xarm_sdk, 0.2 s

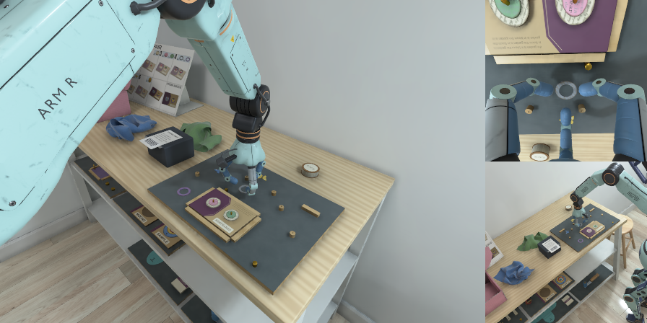R 550 -46 28, 0 0 -100, 78 63 0, 44, tips 0 -30 133, 26 15 133, -26 15 133. Base. Camera 3 -250 483, 78 31 -54, 39 -92 3
arm.set_servo_cartesian([549.5, -45.8, 28.4, -179.9, -0.2, 129.2])
arm.set_gripper_position(260)
arm.move_thumb(0.0, -29.6, 132.6)
arm.move_index(25.8, 14.7, 132.7)
arm.move_middle(-26.1, 14.8, 132.6)
base.move(0.0, 0.0, 0.0)

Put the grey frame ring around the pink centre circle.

arm.set_servo_cartesian([549.6, -45.9, 24.9, -180.0, -0.1, 129.2])
arm.set_gripper_position(263)
arm.move_thumb(0.0, -29.5, 133.0)
arm.move_index(26.4, 15.1, 132.6)
arm.move_middle(-26.2, 14.9, 132.6)
base.move(-0.2, 0.0, 0.0)
